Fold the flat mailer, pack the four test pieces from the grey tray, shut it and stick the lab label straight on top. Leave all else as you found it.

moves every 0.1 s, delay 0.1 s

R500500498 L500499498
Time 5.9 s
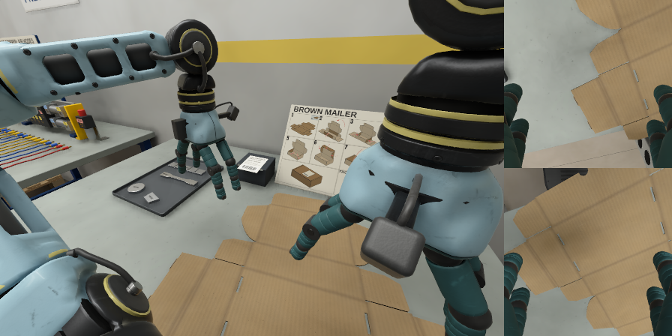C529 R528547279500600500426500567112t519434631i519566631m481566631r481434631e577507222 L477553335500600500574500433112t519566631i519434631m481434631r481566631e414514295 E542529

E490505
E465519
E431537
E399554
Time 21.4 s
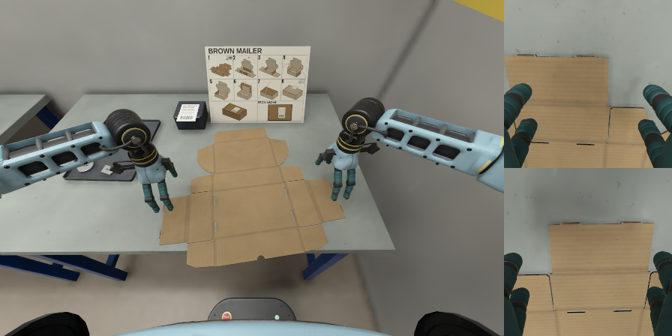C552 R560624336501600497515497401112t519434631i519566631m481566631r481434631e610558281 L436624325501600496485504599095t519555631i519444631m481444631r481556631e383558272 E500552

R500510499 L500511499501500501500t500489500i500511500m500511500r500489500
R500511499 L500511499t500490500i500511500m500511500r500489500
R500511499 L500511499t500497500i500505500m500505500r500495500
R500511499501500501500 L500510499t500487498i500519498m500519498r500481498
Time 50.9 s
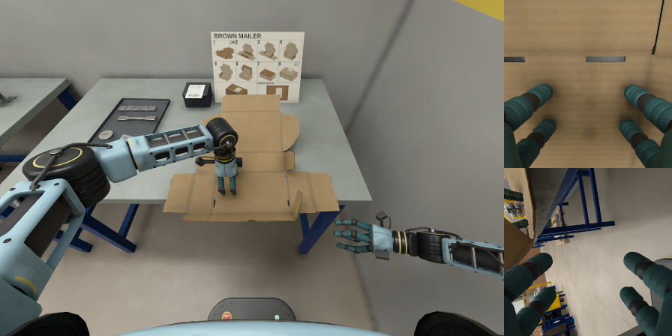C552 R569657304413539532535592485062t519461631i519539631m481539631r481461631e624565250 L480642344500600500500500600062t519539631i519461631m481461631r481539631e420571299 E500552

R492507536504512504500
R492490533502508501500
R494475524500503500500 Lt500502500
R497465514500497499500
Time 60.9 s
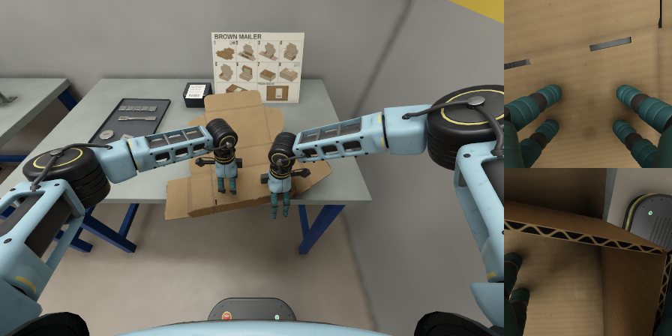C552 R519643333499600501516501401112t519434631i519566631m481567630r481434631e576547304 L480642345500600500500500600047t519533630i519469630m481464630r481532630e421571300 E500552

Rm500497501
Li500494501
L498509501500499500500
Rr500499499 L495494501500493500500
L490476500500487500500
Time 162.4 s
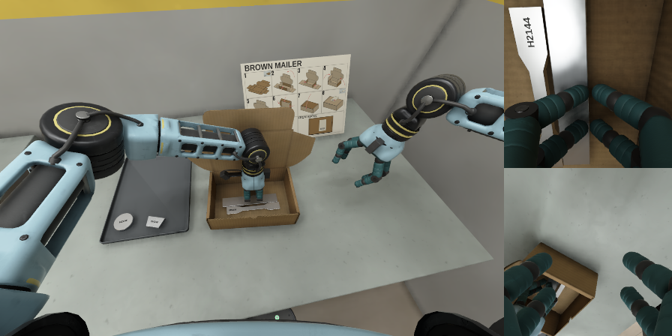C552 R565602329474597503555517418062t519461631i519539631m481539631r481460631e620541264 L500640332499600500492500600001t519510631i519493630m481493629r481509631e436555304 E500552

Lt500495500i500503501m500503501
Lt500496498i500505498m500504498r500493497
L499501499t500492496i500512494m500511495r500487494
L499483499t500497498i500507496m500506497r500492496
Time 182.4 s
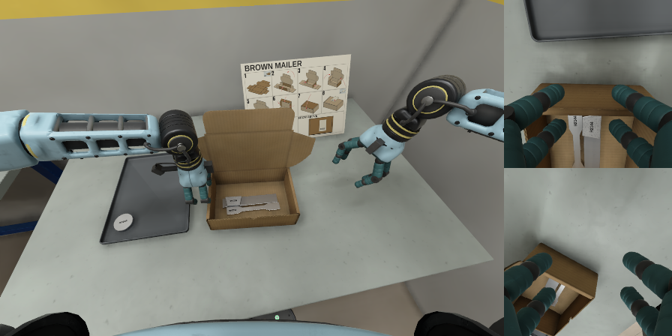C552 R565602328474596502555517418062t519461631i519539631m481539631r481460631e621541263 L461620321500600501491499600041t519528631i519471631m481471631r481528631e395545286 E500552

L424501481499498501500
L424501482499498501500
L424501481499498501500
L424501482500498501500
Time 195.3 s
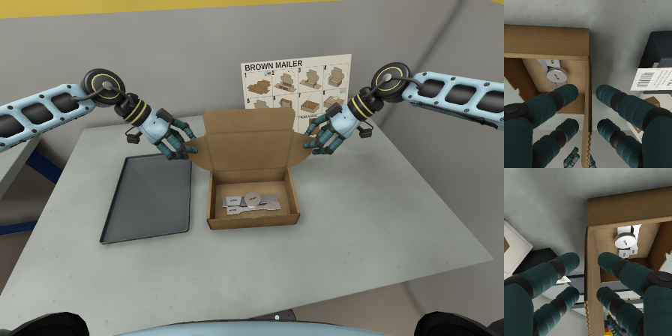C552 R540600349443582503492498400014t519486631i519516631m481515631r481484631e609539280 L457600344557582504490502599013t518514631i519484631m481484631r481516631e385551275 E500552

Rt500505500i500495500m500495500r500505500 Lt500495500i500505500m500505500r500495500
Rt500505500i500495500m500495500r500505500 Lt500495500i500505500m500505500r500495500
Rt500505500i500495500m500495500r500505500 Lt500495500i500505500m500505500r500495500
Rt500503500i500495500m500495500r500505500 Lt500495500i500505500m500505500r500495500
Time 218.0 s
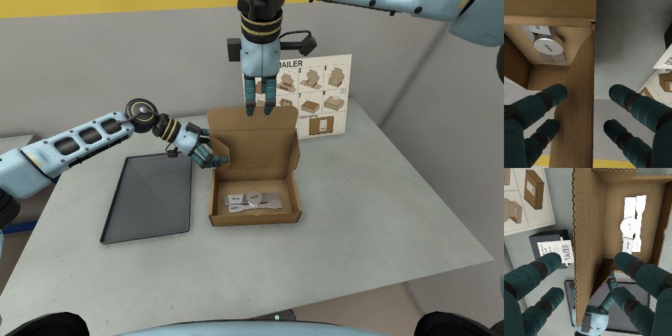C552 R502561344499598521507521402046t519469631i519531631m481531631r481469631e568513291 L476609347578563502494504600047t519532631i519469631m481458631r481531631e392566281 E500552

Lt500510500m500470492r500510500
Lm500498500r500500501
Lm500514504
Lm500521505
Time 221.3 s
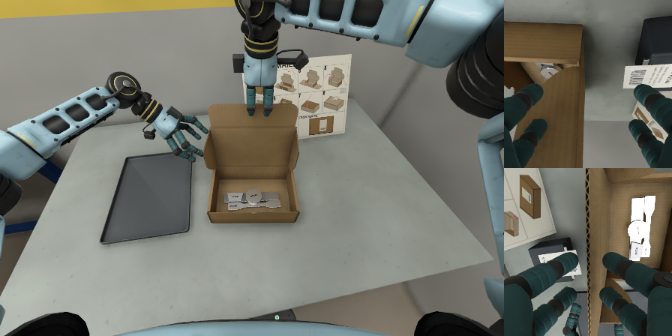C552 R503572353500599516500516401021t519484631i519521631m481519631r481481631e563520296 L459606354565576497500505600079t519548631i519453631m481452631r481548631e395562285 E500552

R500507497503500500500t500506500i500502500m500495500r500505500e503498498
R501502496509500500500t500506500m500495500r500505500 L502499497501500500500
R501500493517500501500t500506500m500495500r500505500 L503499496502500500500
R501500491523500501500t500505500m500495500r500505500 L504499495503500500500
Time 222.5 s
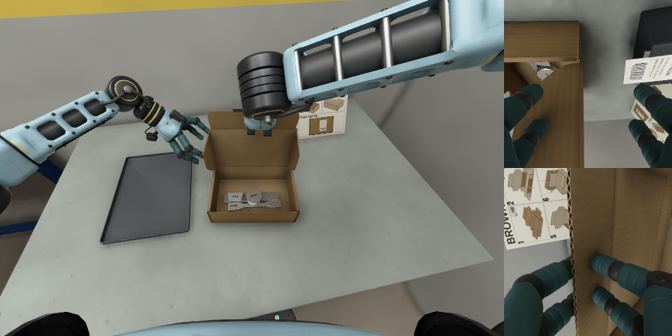C552 R503576348500573569500569427000t519495631i519511627m481511631r481494630e571507287 L461606353565576503499497600079t519548631i519453631m481452631r481548631e392561282 E500552

R501508487527501500500t500515492i500490496e474494498 L505500496504500500500
R500508487527500500500 L505500496504500500500
R500509486526500500500 L506499496504500500500
R500511484523500501500 L507499496504500500500
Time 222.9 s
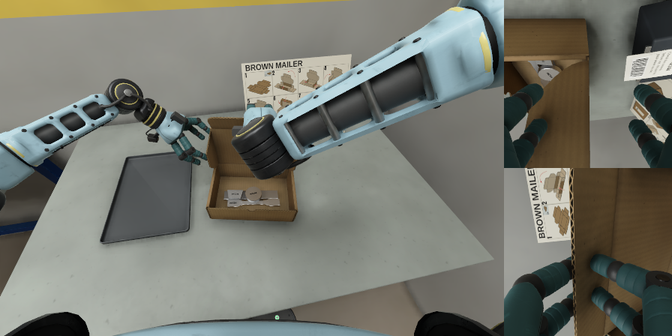C552 R504577344500547588501588453000t519496630i519510627m481510631r481494630e565504285 L463605352565576507499492600079t519548631i519453631m481452631r481548631e391561281 E500552

R500513482520500501500 L507499496504500500500
R501514481517500501500 L507499496504500500500
R501516481515500501500 L506500496504500500500
R501517482 L505500497504500500500
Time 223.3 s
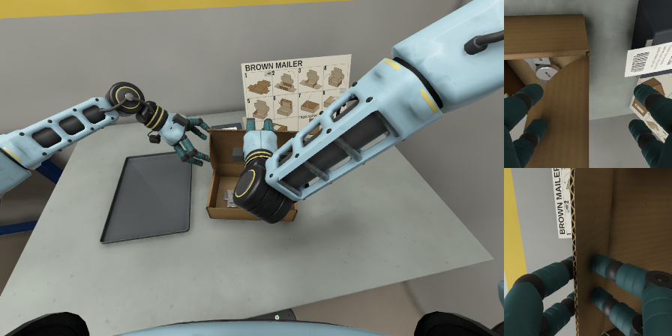C552 R503580338500527596501596473000t519496630i519509627m481509630r481494630e555507288 L465605351564576510499487599079t519548631i519453631m481452631r481548631e390561280 E500552

R501519484e476514507 L504500497
R501520485 L504500497503500500500
R501521486 L503499496504500500500
R501522488m500476486 L503500496504500500500
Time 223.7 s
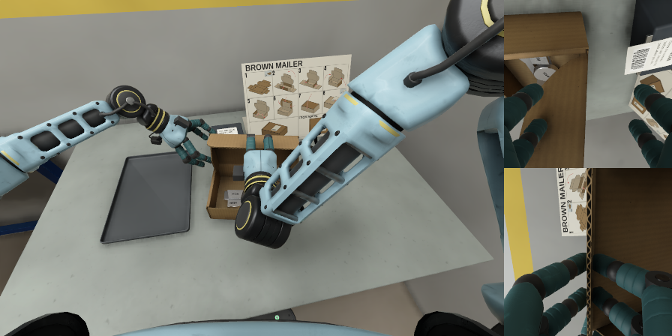C552 R503585333500521598500598479000t519496630i519510627m481509631r481496629e547511290 L466605350565575513499484599079t519548631i519453631m481452631r481548631e389561279 E500552

R501521490 L502499496504500500500
R502517493t500513494i500487494m500475486r500517491
hold
Rt500512494i500485492r500515491
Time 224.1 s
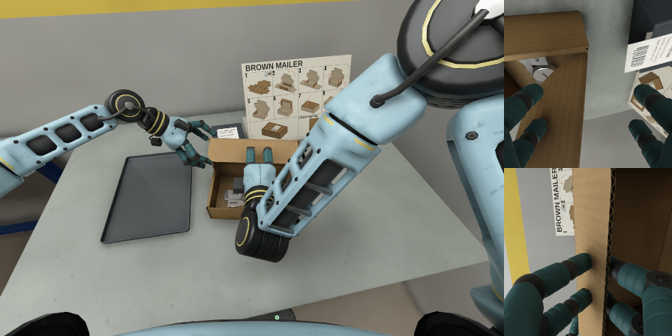C552 R503591330500520598500598480000t518497629i519512629m481510632r481497628e543515292 L466605349565575516499480598079t519548631i519453631m481452631r481548631e388561278 E500552

hold
L502500500
hold
Ri500484492r500514493
hold
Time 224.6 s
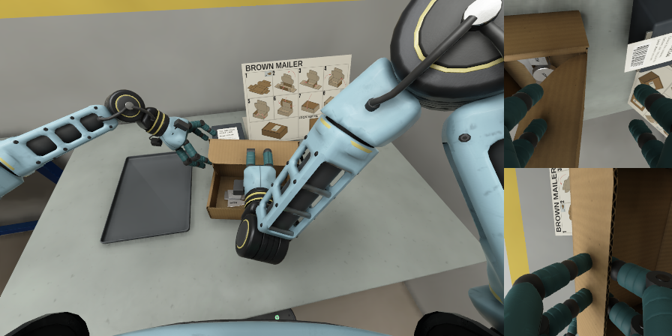C552 R504591330500520598500598480000t518497629i519512629m481510632r481497628e542516292 L466605349565575516500480598079t519548631i519453631m481452631r481548631e388562278 E500552

L502500500
L502501501
hold
Rt500511495i500483491m500474485
L502500500
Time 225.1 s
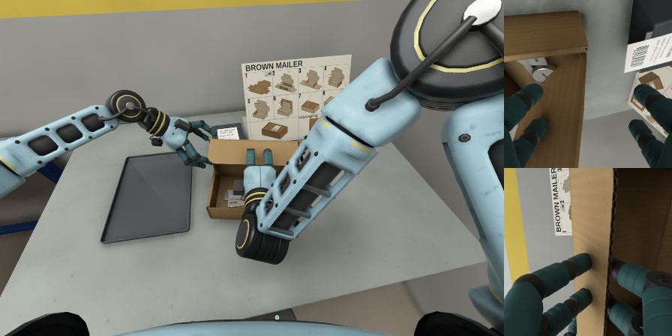C552 R504591330500520598500598480000t518497629i519512629m481510632r481497629e542516292 L467606350565575516500480598079t519548631i519453631m481452631r481548631e388562278 E500552

hold
hold
R501504495499501500500 L502500499505501500500
R501506490498502500500 L502501498510502500500
R500508484497503500500i500483490m500474484r500513493 L501501497514503500500m500499500e491497489
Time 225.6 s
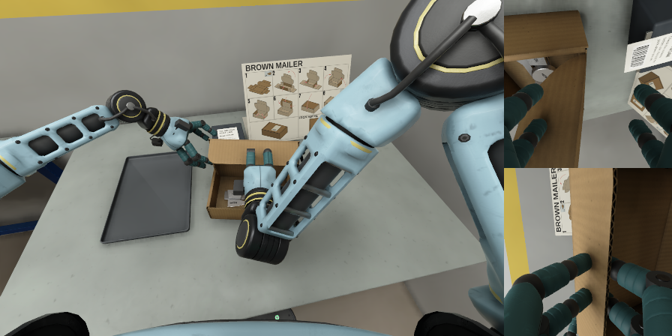C552 R504591329500520598500598480000t518497629i519512629m481510632r481497629e542516292 L467606350565575516500479598079t519548631i519453631m481452631r481548631e388562278 E500552

R500509482496503501500 L501502495516503500500
R500509482494502501500 L501502493517502500500m500500499
R500509482493501501500 L501504490517501500500m500501500
R500509482492501500500 L500504488517500499500
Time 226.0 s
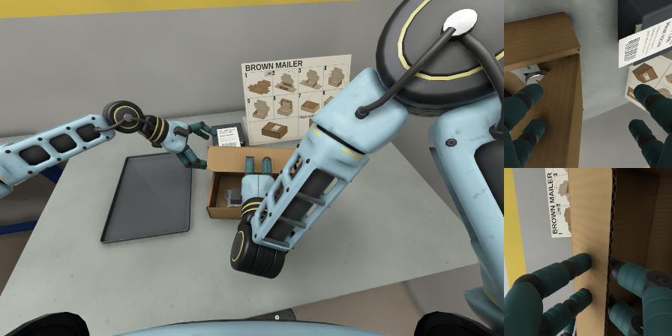C552 R503593325503522598500598478000t518497630i519512629m481510632r481497628e540518293 L467606349565572524502466594079t519548631i519453631m481451631r481548631e385561274 E500552

R500509482491501500500t500511496i500482490m500473484r500512495 L500505487516500499500
R500509483490501501500e503501502 L501505487516500499500
R500510483489500501500 L500504489516500499500
R500510484490500501500 L493496499513501499500
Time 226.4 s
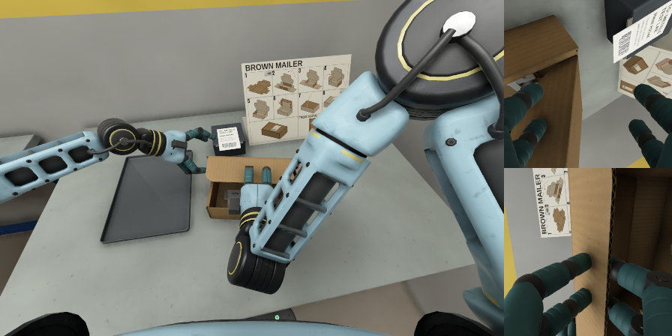C552 R503595319503529596499596471000t518496630i519512629m481510632r481497628e540519294 L466607346566566537502449586079t519548631i519453631m481452631r481548631e381561267 E500552

R500510486490500501500 L487485510
R500509488490501501500 L491475522500500500500
R500509489491500501500 L502471529493498499500
R501507492t500510495i500481489m500473483r500511495 L519479525482497497500
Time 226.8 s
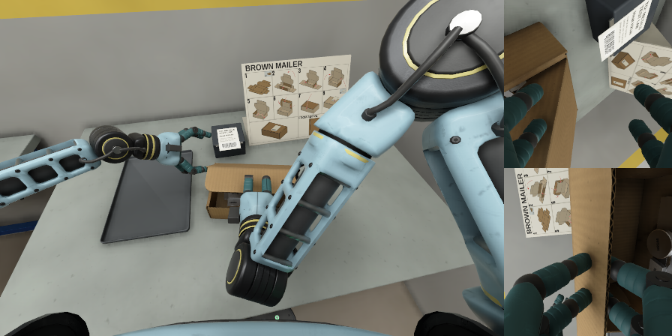C552 R503598313503539592499592461000t518497630i519512629m481510632r481497629e541520294 L463605347566560545502439579079t519548631i519453631m481452631r481548631e379561264 E500552

R501505496496500500500 L532490518473495495500
L540500510466494494500
L543506505464493494500
R501501500 L544509503463493494500
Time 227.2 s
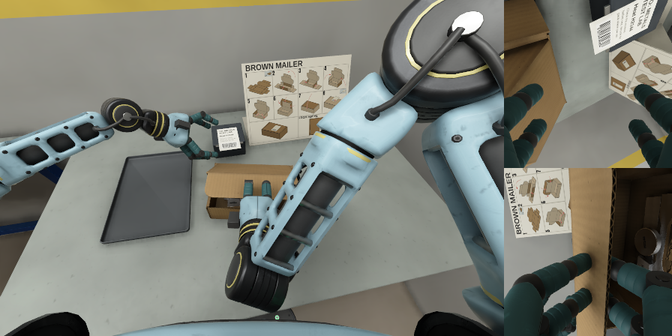C552 R503600311503544590499590456000t518497630i519512629m481510632r481497629e542520295 L471600354568566532497460591079t519548631i519453631m481452631r481548631e386561276 E500552

L545511503462492494500
L545511503462492494500
L545511503462492494500
Rt500509497i500480488r500510496 L544511503463493494500
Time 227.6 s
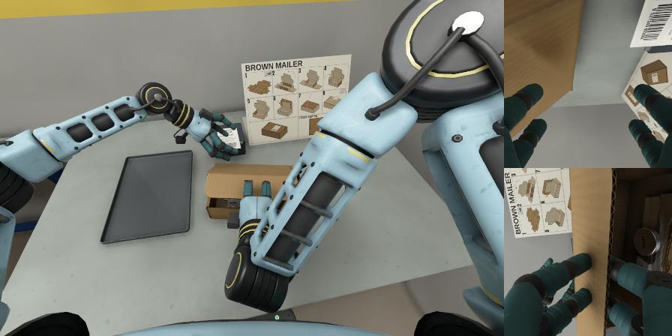C552 R502600311503544590499590456000t518497630i519512629m481510632r481497629e542520295 L484604354571570509487501599079t519548631i519453631m481452631r481548631e399563289 E500552

L542511503465493494500
L531508502474495495500
hold
hold
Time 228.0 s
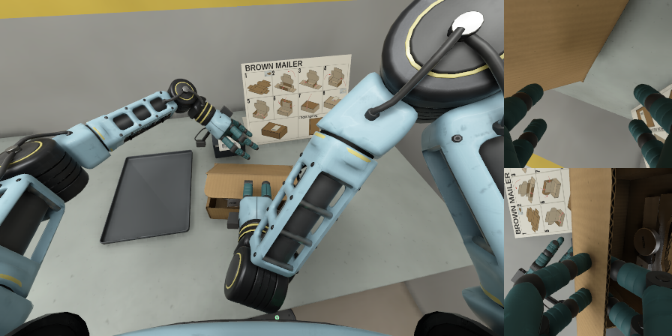C552 R502600310503544590499590456000t518496630i519512629m481510632r481497629e542521294 L497607355576564487482539590079t519548631i519453631m481452631r481548631e415566297 E500552

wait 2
Ri500481488m500472482
L501499499
hold
R501502500498501501500t500505498i500490495m500485493r500505498 L501503496499500500500
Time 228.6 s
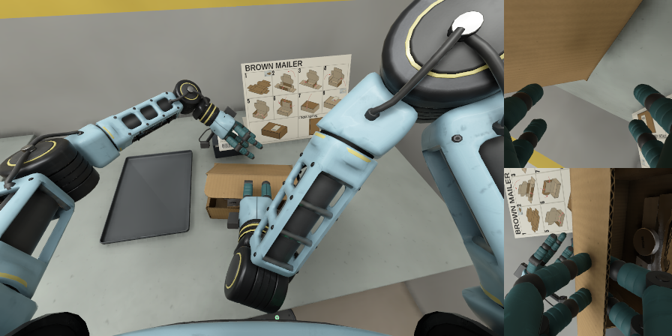C552 R502600311503544590499590456000t518496630i519512628m481510632r481497629e542521294 L499607355577563485481544588079t519548631i519453631m481452631r481548631e417567298 E500552

R500503499495501501500t500501500i500500501m500501500r500501500 L500511492498499499500
R500505498493501501500t500498500i500502500m500502500r500498500 L500518489495498498500
R500506498491501500500t500495500i500504500m500503499r500495500 L499522489491496497500
R500506498491501500500t500485500i500510500m500508499r500487501 L499522490488496495500
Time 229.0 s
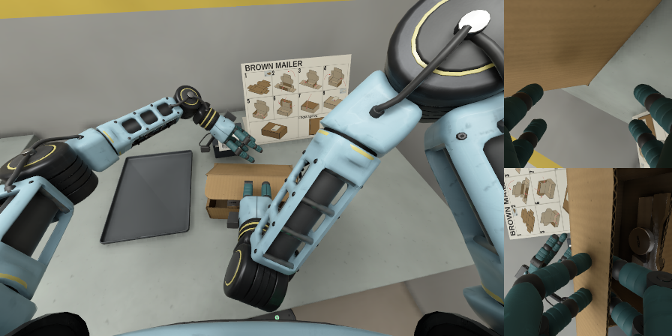C552 R502601310503548588498588452003t518495630i519515630m481514632r481496629e543521295 L499611353578561484481547586079t519548631i519453631m481452631r481548631e416568297 E500552

R500506498490501500500t500484501i500513501r500485502 L498520493485496495500
R498506494488501501500t500485500i500508501m500506499r500485502 L498518496484496494500
R496506489484500501500t500495500i500501501m500501499 L498516497483496495500
R494506484480500501500t500501500i500495501r500498501 L498513498487497496500
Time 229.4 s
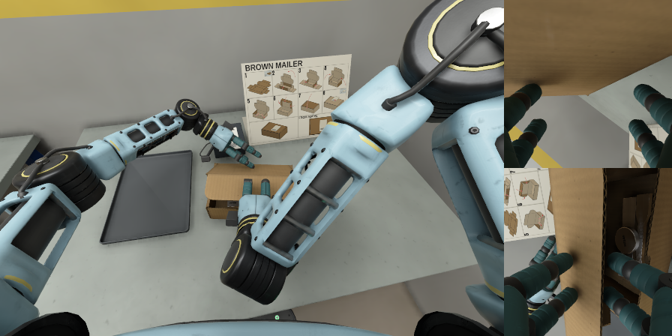C552 R502603309504558582497582442031t518478631i519525630m481520631r481480631e547521296 L498617351582553479480561577081t519548631i519451631m481452631r481548631e417573296 E500552

R492504481478500501500i500494501r500502500 L499508497492498497500
R491503479477500501500m500499500 L500504498i500503500
R491502478477500502500t500504499i500494498m500493498r500507498e520505504
R490502476476500502500i500495498m500492498r500508498e518506504 L501500499500500500500i500503500
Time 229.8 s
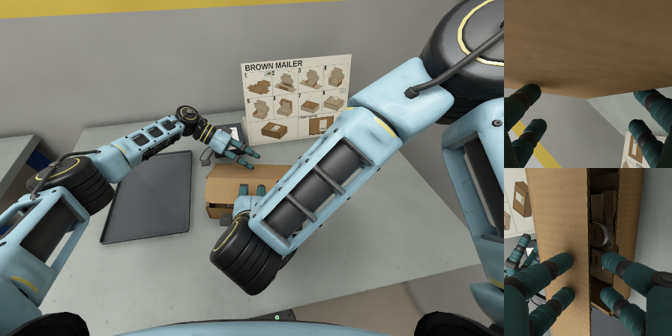C552 R500605304504573568497568427024t518480631i519520631m481520631r481479631e553522297 L498619351584548476481569570081t519548631i519451631m481452631r481548631e420576296 E500552

R489503474476500502500t500505499i500494498m500491498r500509498
R489503473476500502500t500505499i500494498m500494498r500508498
R489505475476499502500t500498501i500504502m500506502r500495502
R492504480480499501500r500493502
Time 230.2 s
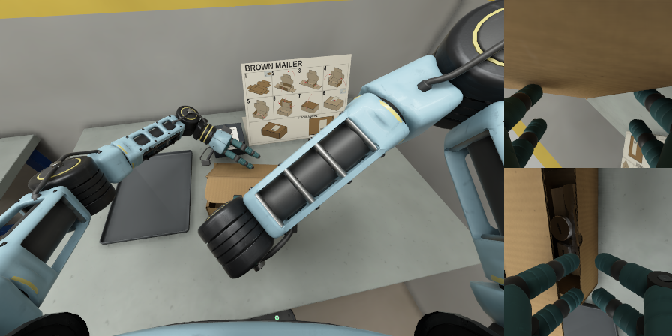C552 R496606295502589545496545411011t518486630i519513629m481511629r481488629e557525299 L498620351584548475481569570080t519548631i519452631m481452631r481548631e421576296 E500552

R495503487487500501500
R498501494
Ri500501500
hold
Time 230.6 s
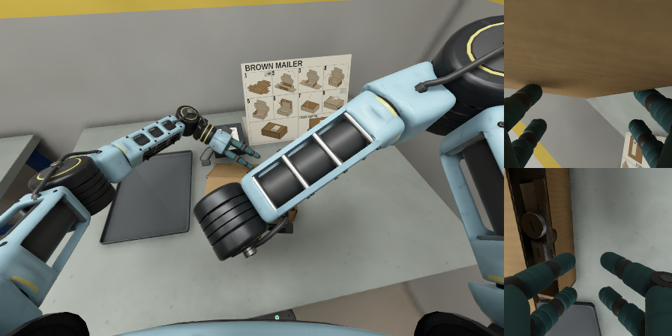C552 R494608290501595531495532405021t518482631i519519631m481518631r481481631e559528300 L498620351584548475481569570080t519548631i519452631m481452631r481548631e421576296 E500552

hold
R501502504500499500500t500505500i500495500m500495500r500505500
R502504509500498500500
R502506514t500505500i500495500m500495500r500505500 Li500501501
R502507515500498500500t500505500i500495500m500495500r500505500
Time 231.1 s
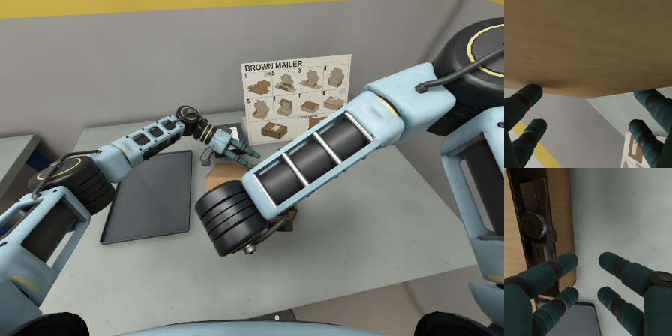C552 R494608291501595531496531405017t518484631i519517631m481517631r481483631e560529300 L498620351584548475481569570080t519548631i519452631m481452631r481548631e421576296 E500552

R502509516501498500500t500505500i500495500m500495500r500505500
R502511515502499500500t500505500i500495500m500495500r500505500
R501514513505500500500t500505500i500495500m500495500r500505500 Li500502500
R501517511507500500500t500505500i500495500m500495500r500505500
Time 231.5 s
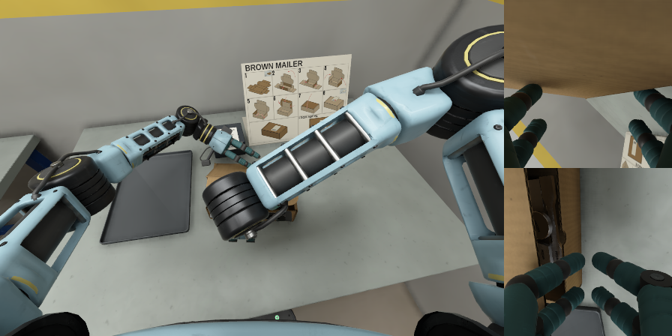C552 R495610296501595531498531405005t518490631i519511631m481511631r481489631e562531301 L498620351584548475481569570080t519548631i519452631m481452631r481548631e421576296 E500552

R501519510509500500500i500495500m500495500r500504500
R501519511509500500500t500505498i500490496m500491496r500508497
R501518512510500500500t500511494i500481490m500481490r500517491
R501515514510500500500t500516491i500474485m500474485r500523486
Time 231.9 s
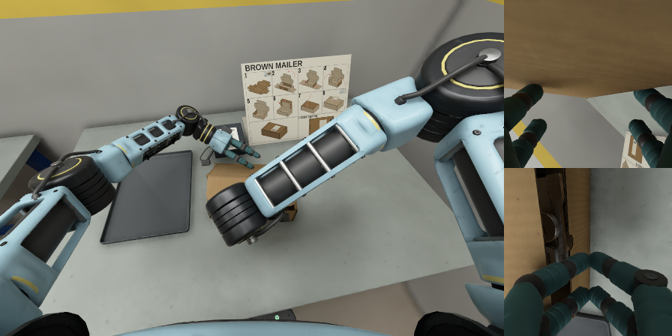C552 R495616300501593538498538407000t518495631i519508632m481508632r481495631e559533302 L498619351584548475481569569079t519548631i519452631m481452631r481548631e421576296 E500552

R501513517511500500500
R501510519511500500500m500476486
R501507520511500500500e490500499 Li500501500
R501504520511500500500
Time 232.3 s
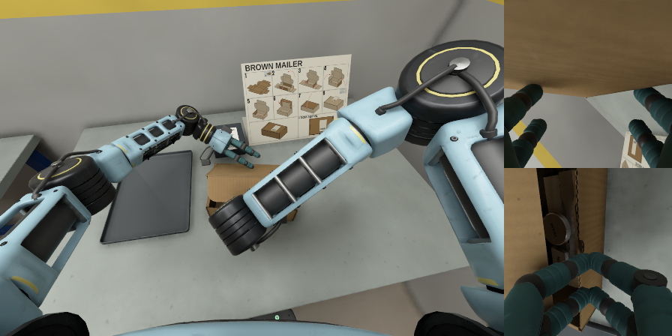C552 R495621306501587549498549413000t518497630i519507631m481506631r481496630e556534302 L498619351584548475481569569080t519548631i519452631m481452631r481548631e421576296 E500552

R501502515
hold
Li500501501
hold
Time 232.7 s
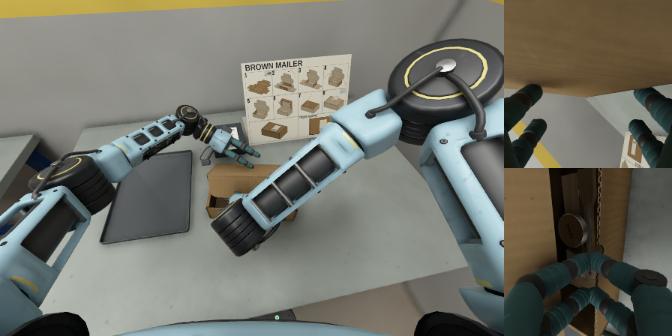C552 R495622311501582557498557418000t518497630i519507631m481506631r481496630e553534302 L498619351584548475481570569080t519548631i519452631m481452631r481548631e421576296 E500552

hold
R501496501506501500500 L500502496503500501500
R502493503512502500500 L500502496505499502500
R502489504516502500500 L500502495506499502500
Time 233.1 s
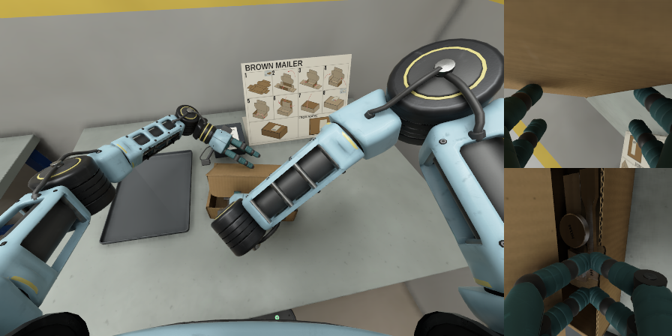C552 R495622311501582557498557418000t518497630i519507631m481506631r481496630e553534301 L498619351584548475481570569080t519548631i519452631m481452631r481548631e421576296 E500552

R501489504516501499500 L501501495506500502500
R501492502513501499500 L501502495507500502500
R501496500511500500500 L502503494508501502500i500501500
R501502498509500500500 L502503493509501502500
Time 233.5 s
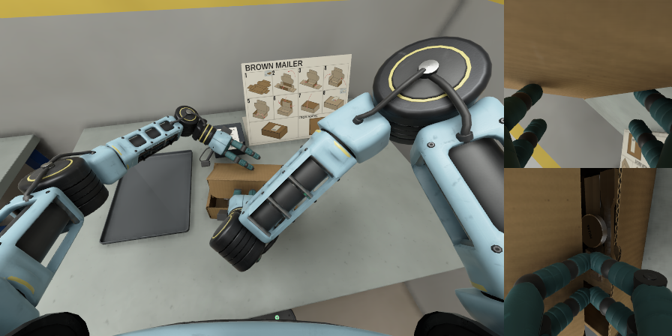C552 R495619313502572569498569428000t518497630i519507631m481506631r481497630e548533301 L497619350584551479479566572080t519548631i519452631m481452631r481548631e417576295 E500552

R501507497509500500500 L502503493510500503500
R501510496508501500500 L503503492510500503500
R500510496506501500500e489515501 L503503493511500503500
R501509495e495517502 L503504493511500503500e489495497
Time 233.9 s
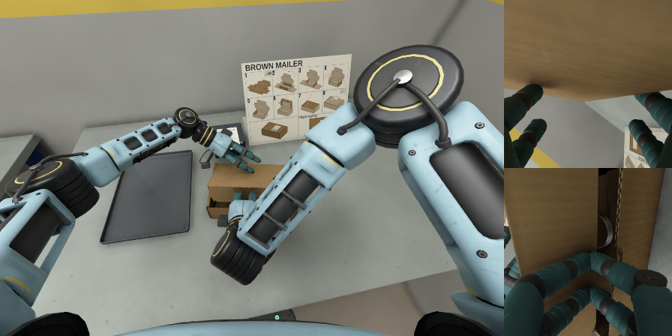C552 R495620312502564577498577436000t518497630i519507631m481507631r481497630e543535300 L498620349582555484477558578079t519548631i519452631m481452631r481548631e414575293 E500552

R501507494e500517503 L503504493511500503500e489495496
R501507493500500500500 L503504493511500504500
R501506493498500500500 L503504494511500503500i500499500
R501504495 L503503495509501503500
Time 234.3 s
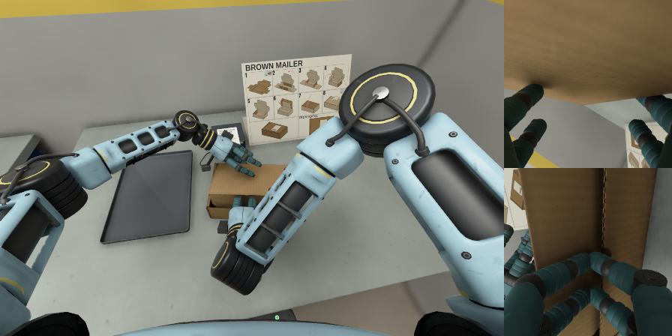C552 R495623311503562579498579438000t518497630i519507631m481507631r481497630e542540301 L498621348581558490475548584079t519548631i519453631m481452631r481548631e410574292 E500552

hold
hold
Li500498500
L502502498501500500500
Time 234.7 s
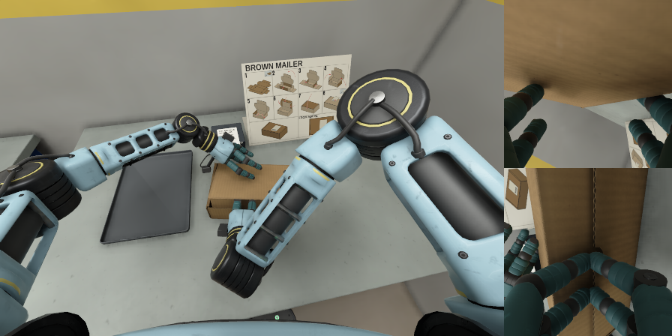C552 R495624310503563578498578437000t518497630i519507631m481507631r481497630e542541301 L498622347579561493475542587079t519548631i519453631m481452631r481548631e408573292 E500552

Li500498500
R501498499499500500500t500512494i500478488m500478488r500518490 L502501498i500498500
R500492493492500500500t500505497i500486492m500487492r500510494 Li500497500
R500484487485500501500t500491500i500503498m500503498r500493499
R504477484479497500500t500483501i500515500m500515500r500482501 L501501499503500501500
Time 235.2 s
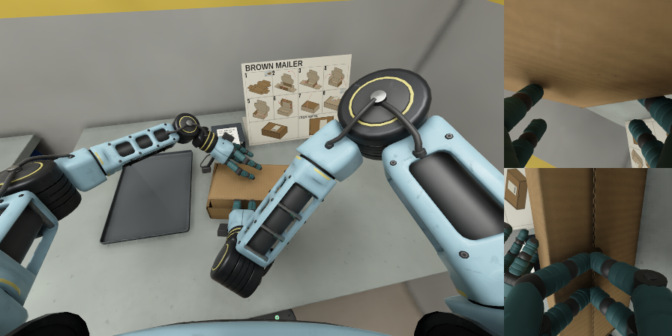C552 R495624309503564577498577436000t518496630i519507631m481507631r481496630e543541301 L498622347579561494475542587079t519548631i519453631m481452631r481548631e408573291 E500552

R512473486478493500500t500483501i500516500m500516500r500482501 L500502500506500502500
R521473494481486499500t500488501m500513501 L500502499508500502500
R528474502484482498500 L501503499509500503500
R529476511486478498500i500503500 L501503498510500503500
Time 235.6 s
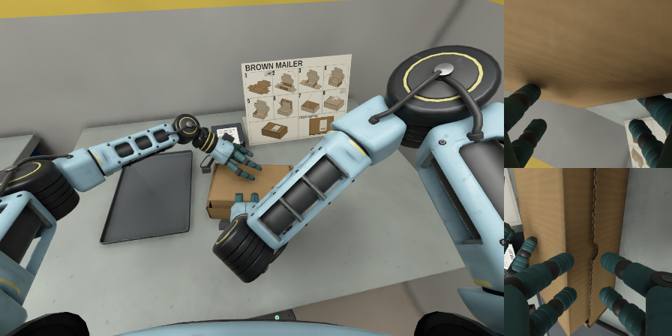C552 R498617305499579561503561421025t518479631i519520631m481520631r481479631e557535302 L498622347579562496474538589082t519548631i519450631m481452631r481548631e407573291 E500552

R528478518488477498500 L501503498510501503500i500501501
R527480520489476498500m500501500 L501503497510500503500i500502501
R529483520491476497500 L502504497509500503500i500503501
R532485516492476497500 L502504497509500503500i500504501
